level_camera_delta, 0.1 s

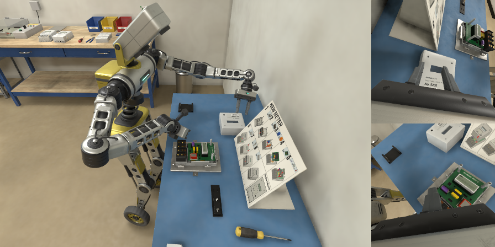R -6 724 806, 39 74 54, 80 1 -60, 0. L 314 742 1002, -20 77 -61, -97 -22 4, 44. Base. Camera 1737, 0 64 77, 100 0 0

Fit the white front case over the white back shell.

R535506539499521501500 L500500500 B500500500
